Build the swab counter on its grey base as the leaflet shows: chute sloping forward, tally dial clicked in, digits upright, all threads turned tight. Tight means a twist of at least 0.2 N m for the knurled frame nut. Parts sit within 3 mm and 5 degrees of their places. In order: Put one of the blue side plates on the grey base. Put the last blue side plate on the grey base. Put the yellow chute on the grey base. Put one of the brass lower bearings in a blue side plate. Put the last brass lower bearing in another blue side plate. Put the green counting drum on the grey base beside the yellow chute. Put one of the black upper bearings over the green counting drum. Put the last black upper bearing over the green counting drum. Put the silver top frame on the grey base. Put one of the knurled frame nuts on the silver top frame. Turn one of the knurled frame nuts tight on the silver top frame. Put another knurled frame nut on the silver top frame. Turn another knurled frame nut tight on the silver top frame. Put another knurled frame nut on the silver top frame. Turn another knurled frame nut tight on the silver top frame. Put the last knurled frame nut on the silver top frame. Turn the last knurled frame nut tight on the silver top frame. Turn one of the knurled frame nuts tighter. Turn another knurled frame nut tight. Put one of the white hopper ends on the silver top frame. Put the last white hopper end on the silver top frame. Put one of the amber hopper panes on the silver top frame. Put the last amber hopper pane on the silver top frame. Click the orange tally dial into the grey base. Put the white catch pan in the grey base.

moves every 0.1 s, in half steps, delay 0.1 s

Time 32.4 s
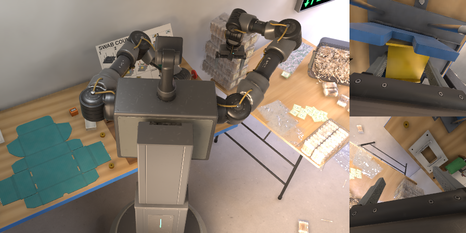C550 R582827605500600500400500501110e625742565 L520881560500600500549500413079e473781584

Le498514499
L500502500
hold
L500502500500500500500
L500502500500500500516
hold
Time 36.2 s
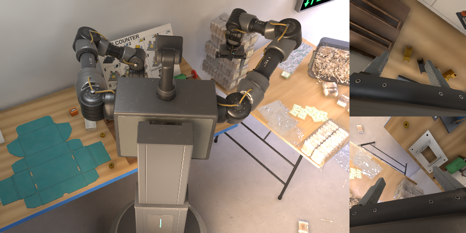C550 R582827605500600500400500501110e625742565 L473877585500600500571500571070e420780587

L500508500
L501518498
L499532497
L499538497
L500536500e507522499
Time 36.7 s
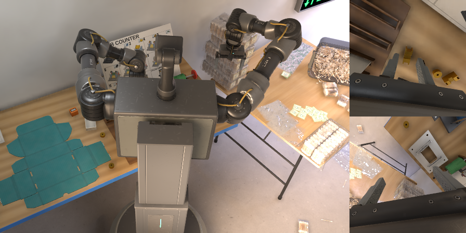C550 R582827605500600500400500501110e625742565 L473882584500600500571500571041e420785587

L500522500
hold
L501500498
hold
hold
L500500500500500500460
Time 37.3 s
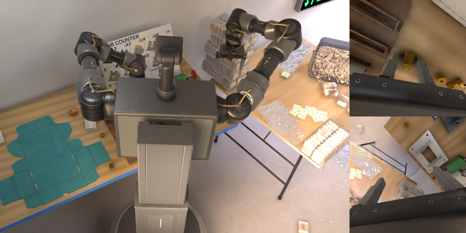C550 R582827605500600500400500501110e625742565 L473886584500600500571500571041e421786587

hold
hold
hold
hold
hold
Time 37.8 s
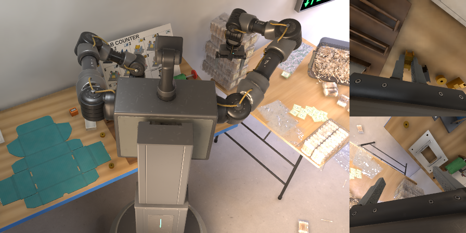C550 R582827605500600500400500501110e625742565 L473886584500600500571500571017e421786587

L500484500
L501460498
L510434494500502500500
L523422488500504500500
L543412476500510500500
L563406462500514500500e564420509
